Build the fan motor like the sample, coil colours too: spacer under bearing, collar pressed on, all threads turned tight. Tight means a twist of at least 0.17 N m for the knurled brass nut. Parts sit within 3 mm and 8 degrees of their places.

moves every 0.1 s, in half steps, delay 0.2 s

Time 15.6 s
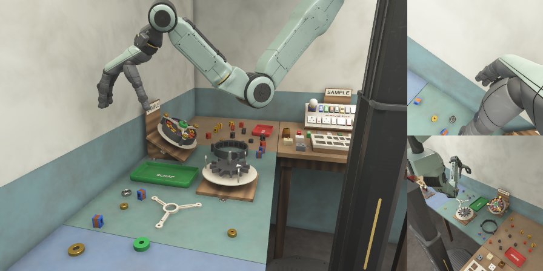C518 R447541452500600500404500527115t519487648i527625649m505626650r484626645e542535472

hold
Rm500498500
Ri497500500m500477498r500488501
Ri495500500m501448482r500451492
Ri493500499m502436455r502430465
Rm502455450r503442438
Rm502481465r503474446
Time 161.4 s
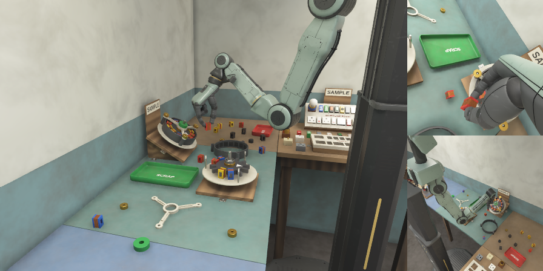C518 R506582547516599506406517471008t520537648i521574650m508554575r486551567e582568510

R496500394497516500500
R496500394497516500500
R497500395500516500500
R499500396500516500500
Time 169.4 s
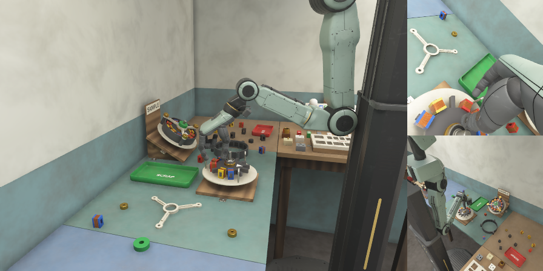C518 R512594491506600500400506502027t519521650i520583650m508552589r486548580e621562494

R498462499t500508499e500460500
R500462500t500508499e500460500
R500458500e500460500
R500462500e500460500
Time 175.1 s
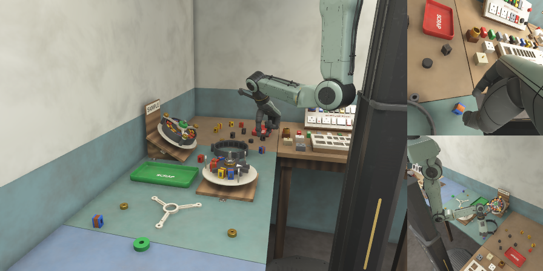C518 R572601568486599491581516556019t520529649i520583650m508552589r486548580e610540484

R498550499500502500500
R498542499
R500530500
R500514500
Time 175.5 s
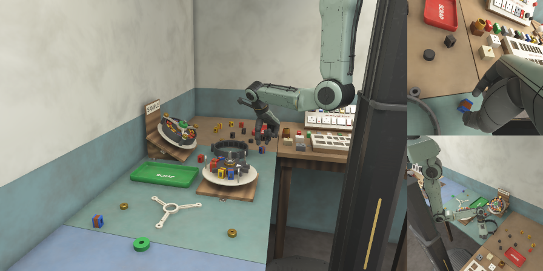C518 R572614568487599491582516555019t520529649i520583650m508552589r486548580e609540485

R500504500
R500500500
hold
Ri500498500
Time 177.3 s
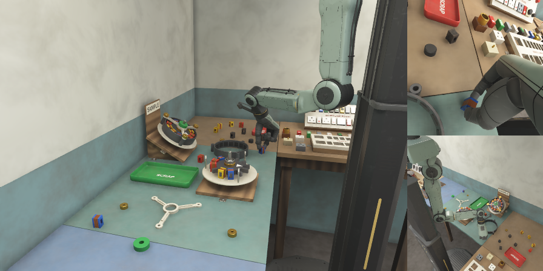C518 R572616568487599491582516555007t520537648i521573650m508552585r486548575e609540486

R497468498500498500500m500500496r500501497
R489452491500494500500
R465448473500484500500m500500497r500501497
R443450456500474500500
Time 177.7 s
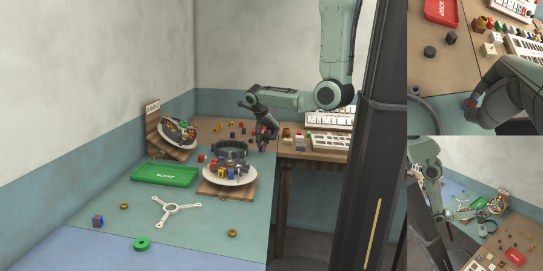C518 R572611568487599491581516556007t520537648i521573650m508552580r486549571e610540485

R431460449500466500500m500501498r500501498
R426470446497464500500
R428476442497466500500m500502499r500502499
R432476441499466502500
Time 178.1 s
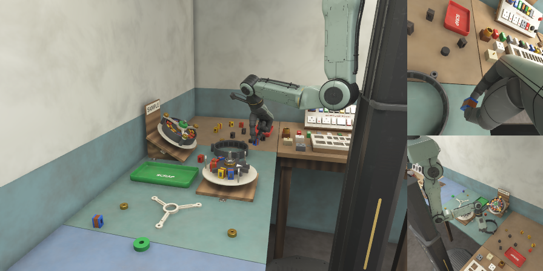C518 R559602558490599489568515572007t520537648i521573650m508553577r486550569e614540485

R437476437497466500500
R441478432497464500500
R445478427498464503500
R449478425496466502500
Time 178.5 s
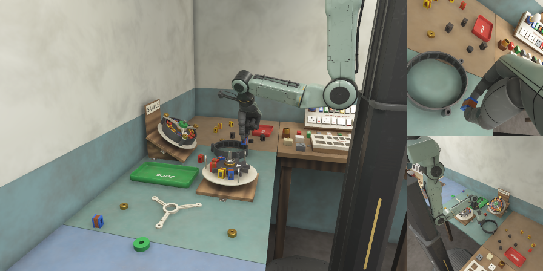C518 R545596545494599487548515587008t520537648i521573650m508554576r486552568e616540489

R454478422497466500500
R457480422497464500500
R461486422497466500500
R463494426497470500500
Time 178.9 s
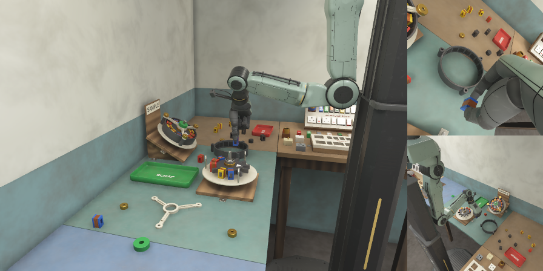C518 R534591528497599485523515596008t520537648i521573650m508554576r486552568e617540492

R471512443497476500500
R481528463497484500500
R491538483497492500500
R496540495
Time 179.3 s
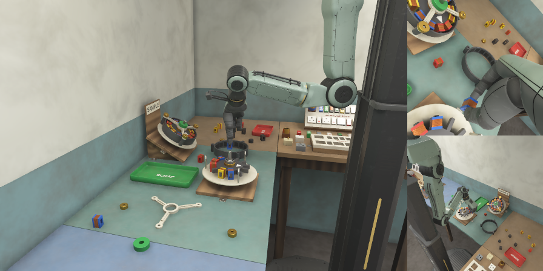C518 R527592514501599485503515599008t520537648i521573650m508554576r486552568e616540495

R501538498499500502500
R500534500
R500520500
hold
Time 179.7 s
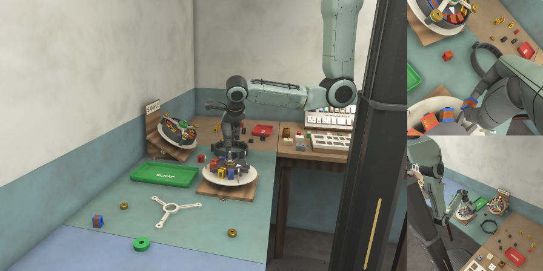C518 R527600512501599484501516599008t520537648i521573650m508554576r486552568e616540495

hold
hold
R500500500502502501500
R501500498503504502500
R501500496
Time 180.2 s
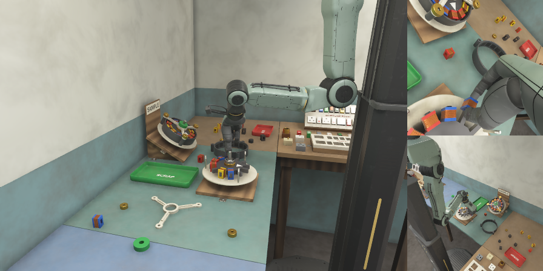C518 R527602513500599484501516599008t520537648i521573650m508554576r486552568e616540495

R500500493
R499500492
R500500490
R499500489
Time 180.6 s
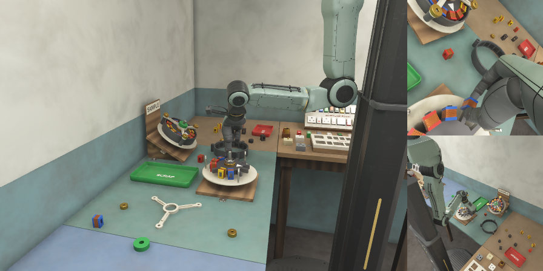C518 R527602511499599485503515599008t520537648i521574650m508554576r486552568e617540496

R500500487
R501500488503502500500
R501500488
R499500489506500499500
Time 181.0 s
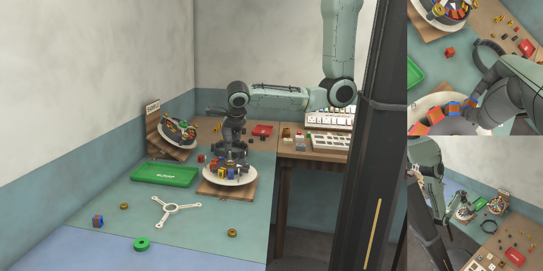C518 R527602509499599486503514599008t520537648i521574650m508554576r486552568e616540496

R499498489506498499500
R500500487503500500500
R500500487503500500500
R500500490
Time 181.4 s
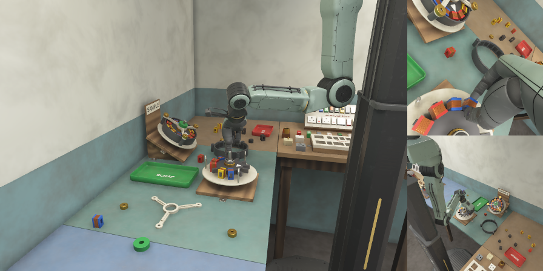C518 R527602507499599489503511599007t520538648i521574650m508554576r486552568e615540497

R500500493
hold
Rt500505499i501491497
hold
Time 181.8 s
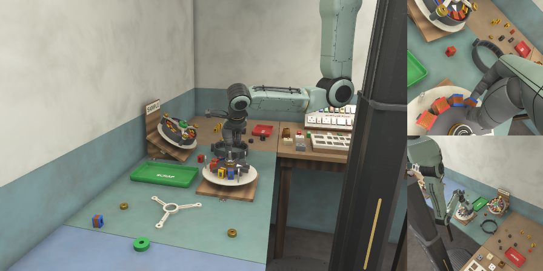C518 R527601505499600490503510599007t520538648i521575650m508554576r486552568e615540497

hold
Rt500502500i501495499
Rt500500499i500500501
Rt500499500i500501500
Rt500499500
Rt500499500i500500499
Rt500498500i500501500
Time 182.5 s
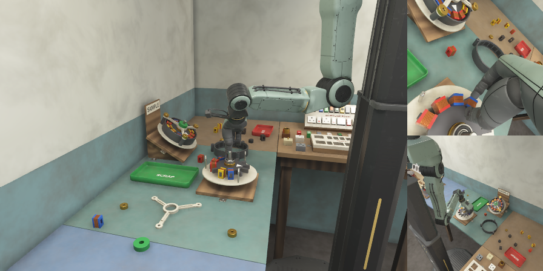C518 R527601505499600490503510599009t520538648i521577651m508554576r486552568e615540497

Rt500494500i499505500m500500501r500500501
Rt500492500i499508499m500501504r500498505
Rt500494500i499506499m500498508r500497508
Rt500498501i500502500m500496507r500497508
